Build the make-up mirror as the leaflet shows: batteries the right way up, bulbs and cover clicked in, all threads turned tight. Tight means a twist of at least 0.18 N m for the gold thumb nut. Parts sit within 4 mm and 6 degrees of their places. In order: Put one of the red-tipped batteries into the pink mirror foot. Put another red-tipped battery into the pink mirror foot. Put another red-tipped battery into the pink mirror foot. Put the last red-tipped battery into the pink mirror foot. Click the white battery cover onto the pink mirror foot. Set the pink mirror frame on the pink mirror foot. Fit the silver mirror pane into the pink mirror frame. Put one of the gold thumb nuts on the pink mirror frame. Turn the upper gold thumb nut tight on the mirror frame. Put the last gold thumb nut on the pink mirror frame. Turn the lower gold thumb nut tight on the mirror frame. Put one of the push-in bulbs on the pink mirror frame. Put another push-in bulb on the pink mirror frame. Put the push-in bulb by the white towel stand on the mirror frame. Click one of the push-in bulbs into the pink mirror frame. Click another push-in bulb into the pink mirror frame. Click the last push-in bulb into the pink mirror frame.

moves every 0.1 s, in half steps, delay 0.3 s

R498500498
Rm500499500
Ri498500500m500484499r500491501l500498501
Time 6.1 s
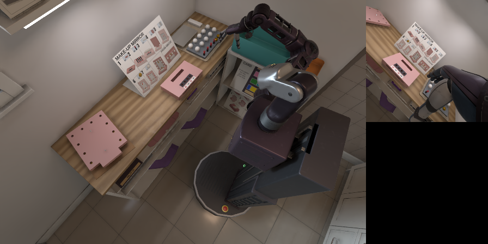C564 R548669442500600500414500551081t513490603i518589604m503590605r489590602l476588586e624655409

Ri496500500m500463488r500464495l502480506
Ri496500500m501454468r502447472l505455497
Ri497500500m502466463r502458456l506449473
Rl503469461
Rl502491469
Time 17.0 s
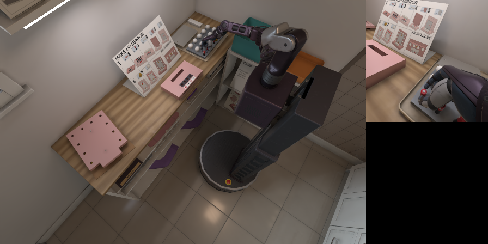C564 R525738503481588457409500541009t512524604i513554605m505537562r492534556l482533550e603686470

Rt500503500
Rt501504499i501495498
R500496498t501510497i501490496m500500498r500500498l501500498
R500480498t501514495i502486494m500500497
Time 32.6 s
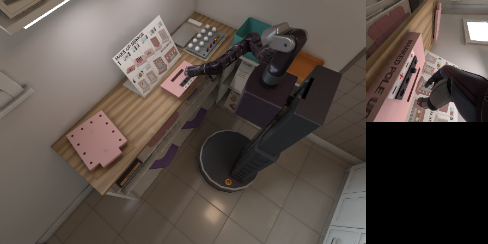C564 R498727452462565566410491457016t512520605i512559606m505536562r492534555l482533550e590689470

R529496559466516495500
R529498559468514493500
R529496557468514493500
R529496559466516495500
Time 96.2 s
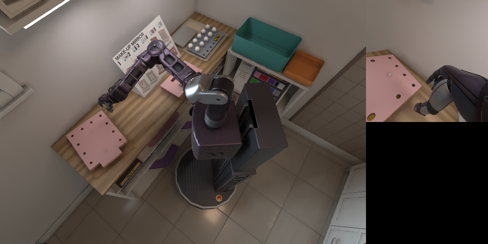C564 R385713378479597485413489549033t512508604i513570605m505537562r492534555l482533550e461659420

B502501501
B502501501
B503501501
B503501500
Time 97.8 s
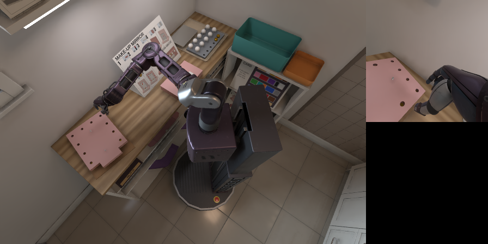C564 R379713374479597485413489548033t512508604i513570605m505537562r492534555l482533550e455659417

B505503501
B505503501
B505502501
B505502502
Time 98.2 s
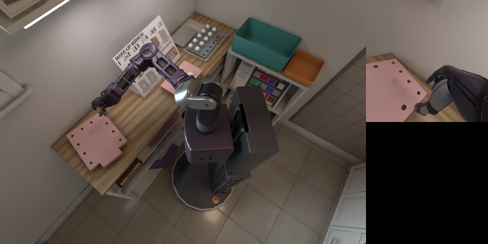C564 R377713372479597485413489548033t512508604i513570605m505537562r492534555l482533550e452659415

B504502502
B504502501
B505502501
B505503501
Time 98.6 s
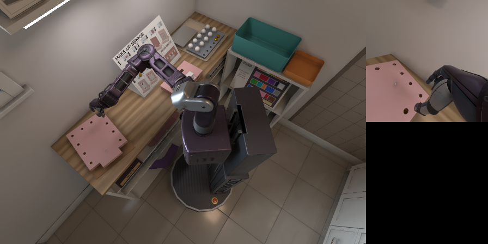C564 R374714370479597485413489547033t512508604i513570605m505537562r492534555l482533550e450659414

B504503501
B504502501
B504501501
B504502501
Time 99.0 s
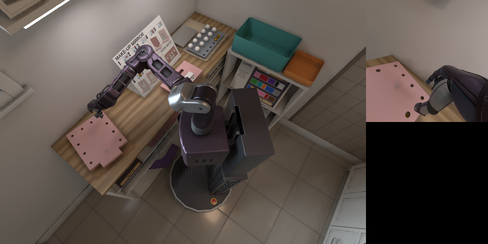C564 R372714368479597485412489547033t512508604i513570605m505537562r492534555l482533550e448659413

B504502501
B504502501
B503501501
B503501500
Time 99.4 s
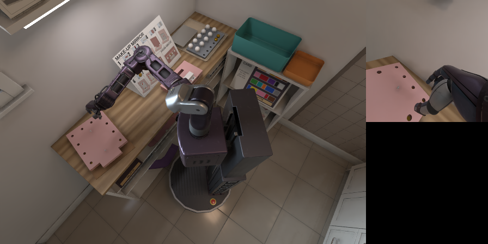C564 R370713367479597485412489547033t512508604i513570605m505537562r492534555l482533550e446659412

B503501500
B502502501
B502501501
hold
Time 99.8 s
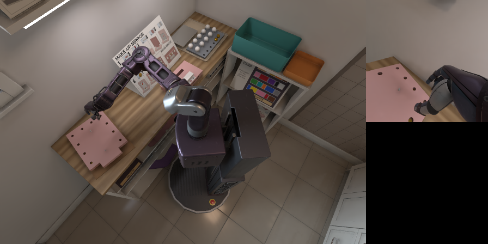C564 R369713367479597485412489547033t512508604i513570605m505537562r492534555l482533550e444659411

B501501500
hold
B501500500
hold
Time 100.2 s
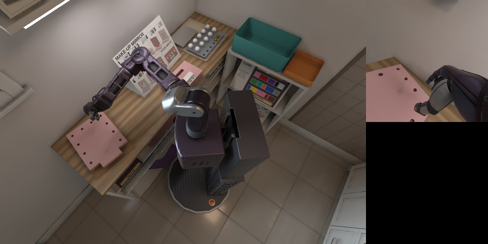C564 R368713366479597485412489546033t512508604i513570605m505537562r492534555l482533550e444659410

B501501500
B503502501
B505502501
hold
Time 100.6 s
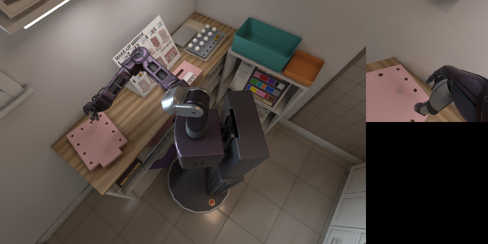C564 R368713366479597485412489546033t512508604i513570605m505537562r492534555l482533550e443659410

hold
hold
hold
hold
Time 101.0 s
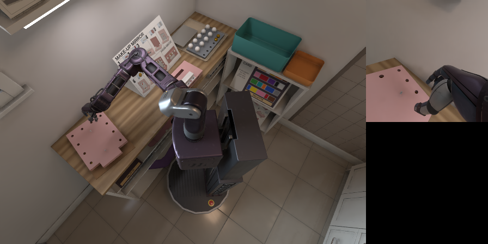C564 R366714364480597485412489546033t512508604i513570605m505537562r492534555l482533550e442659409

hold
hold
hold
R494494498504486500500
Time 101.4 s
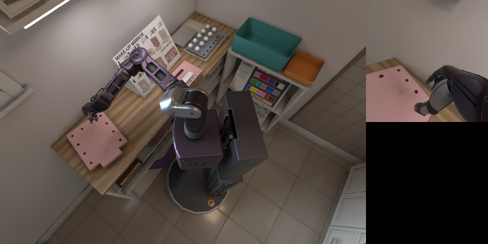C564 R367713365479597485412489546033t512508604i513570605m505537562r492534555l482533550e442659409

R486490499506472498500
R480486500508466497500
R478486498508464497500
R478486496508462499500
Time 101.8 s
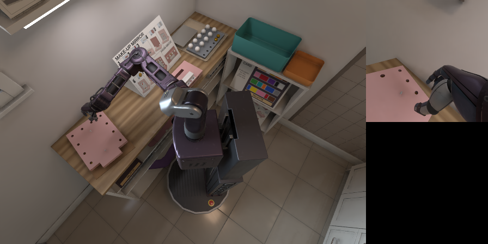C564 R365713365482597485408488537033t512508604i513570605m505537562r492534555l482533550e442658410

R478486498508462499500
R480486498508462499500
R480486498508462497500
R478486498508462497500
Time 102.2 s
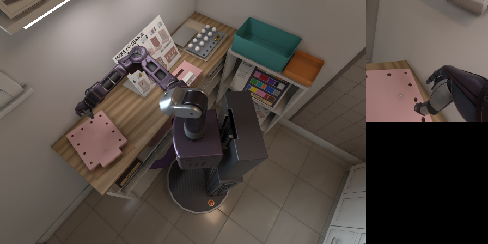C564 R360710365488598487401489510033t512508604i513570605m505537562r492534555l482533550e442656409

R478486498508462499500e485486485
R480486498508462499500
R480486498508462499500
R480488496508462497500
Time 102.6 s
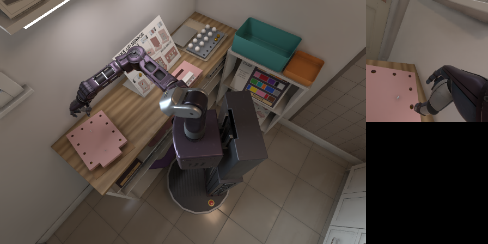C564 R356708365493599490402492482033t512508604i513570605m505537562r492534555l482533550e439654406

R480486496508462497500
R480486496508460499500
R480488498510462499500
R482488499510466499500
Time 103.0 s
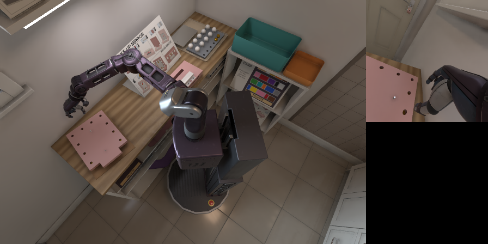C564 R351705365498600494411495455033t512508604i513570605m505537562r492534555l482533550e434655402

R486490497506472498500
R494494498504484500500
hold
hold
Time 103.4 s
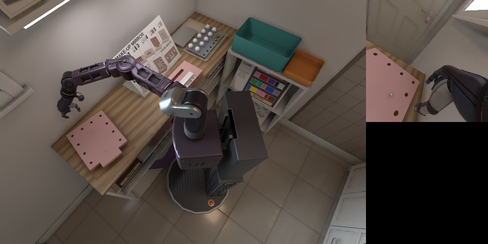C564 R347703365500600499425500434033t512508604i513570605m505537562r492534555l482533550e428657394

hold
hold
R502506498e498508500
R502522498e498522498
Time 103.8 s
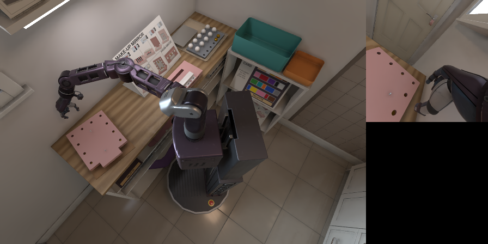C564 R347703365500600500426500433033t512508604i513570605m505537562r492534555l482533550e428657393

R502538498e498538498
R502548498500500500500e500548500
R502556498e500554500
R502554498e500552500
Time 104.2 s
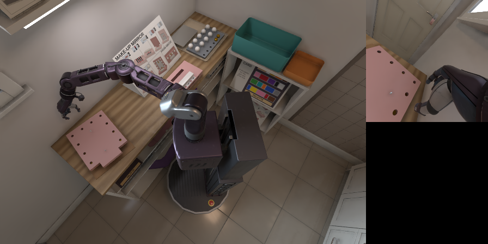C564 R347707365500600500426500433033t512508604i513570605m505537562r492534555l482533550e428662393

R502548498e500550500
R502540498e500544500
R502538498e500540500
R502528498e500534500
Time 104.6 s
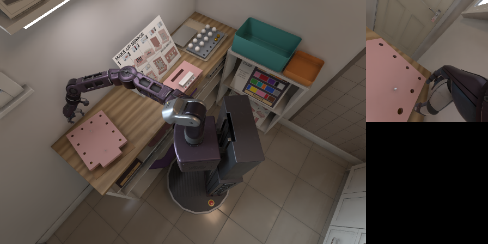C564 R347719365500600500426500433033t512508604i513570605m505537562r492534555l482533550e428673393

Re500522500
hold
hold
hold
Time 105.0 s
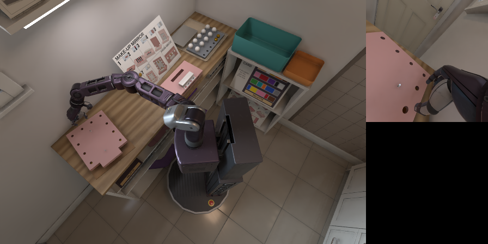C564 R347725365500600500426500433033t512508604i513570605m505537562r492534555l482533550e428679393

hold
R502518498
R504534498
R504538500
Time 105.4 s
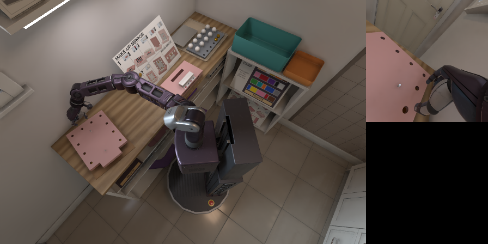C564 R347725365500600500426500433033t512508604i513570605m505537562r492534555l482533550e428679393

R504530500
R502516498
hold
R502500498
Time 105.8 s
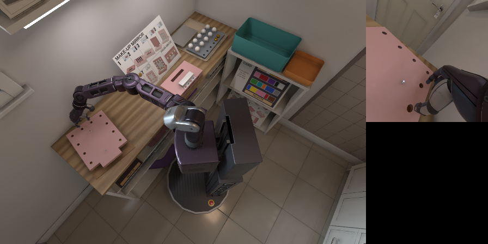C564 R347732365500600500426500433033t512508604i513570605m505537562r492534555l482533550e428683393

hold
hold
hold
R502510498
